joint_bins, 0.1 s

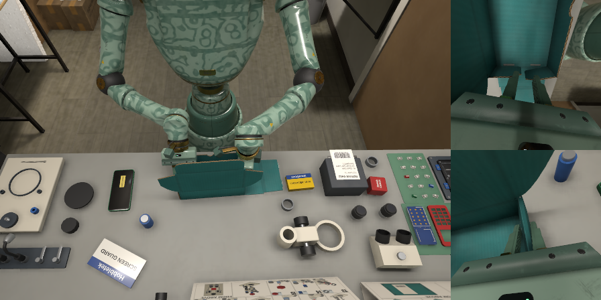R joints 33 21 -60 96 22 -82 85, 514 -95 810, 66 1 -75, 2 -100 1, 20. L joints 53 19 -59 81 94 -122 -8, 481 117 849, -8 0 -100, -99 14 8, 29. Torso joints 361. Base. Camera 924 43 1683, -52 1 -85, 3 100 0

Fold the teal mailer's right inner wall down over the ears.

128 128 128 129 129 127 128 44 128 128 128 128 128 128 128 67 128 128 128 128
